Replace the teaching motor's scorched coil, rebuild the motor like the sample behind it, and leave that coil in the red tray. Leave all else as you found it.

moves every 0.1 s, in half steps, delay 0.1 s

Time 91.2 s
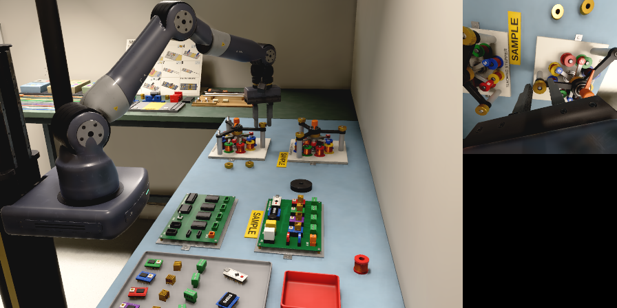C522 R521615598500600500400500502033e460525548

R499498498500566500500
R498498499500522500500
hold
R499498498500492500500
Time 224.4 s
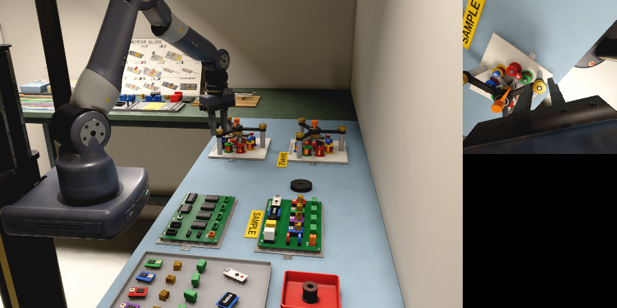C522 R485616586500600500441500419033e438505539

R499498498500382500500
R499500498500384500500
R499500498500382500500
R499498498500382500500
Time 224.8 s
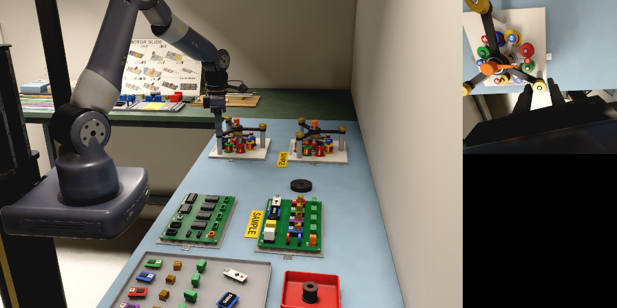C522 R485616586500600500527500404033e438505539

R499498498500384500500
R499498498499384498500
R498500499499382498500
R498500499498384501500
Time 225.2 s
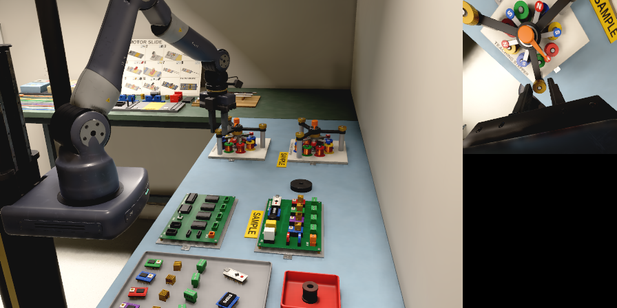C522 R485616586500600500592500460033e438505538

R499498498498384501500
R500498500500382500500
R499498498500384500500
R499500498500382500500
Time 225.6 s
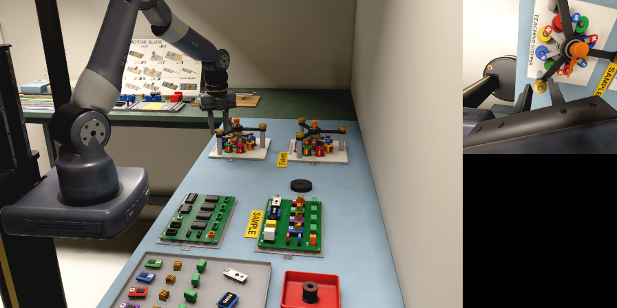C522 R485616586500600500589500546033e438505539

R499500498500382500500
R499498498500384500500
R499498498499382498500
R498498499499384498500
